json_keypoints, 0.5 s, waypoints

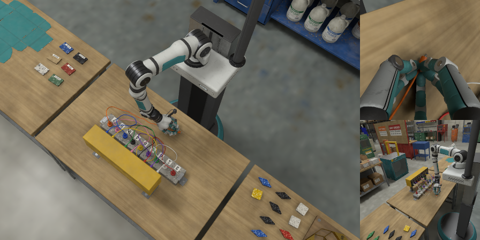R 303 77 18, -27 64 -72, 96 17 -22, 10, tips 0 -14 144, 11 -4 144, 8 10 144, -6 12 144, -12 -6 144. Base. Camera 1022 525 1965, -37 -22 -90, -61 79 6
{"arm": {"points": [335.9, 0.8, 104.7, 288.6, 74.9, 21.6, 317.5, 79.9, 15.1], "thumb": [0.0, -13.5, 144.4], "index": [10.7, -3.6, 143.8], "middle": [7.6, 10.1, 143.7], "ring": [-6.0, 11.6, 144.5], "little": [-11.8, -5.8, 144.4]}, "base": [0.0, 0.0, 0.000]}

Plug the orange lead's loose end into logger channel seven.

{"arm": {"points": [335.6, 0.9, 113.7, 293.1, 75.9, 29.6, 312.3, 79.2, 25.3], "thumb": [0.0, -11.6, 144.0], "index": [8.6, -2.4, 142.2], "middle": [6.0, 8.3, 142.4], "ring": [-5.6, 7.0, 142.2], "little": [-9.2, -2.9, 142.1]}, "base": [0.1, 0.0, 0.000]}
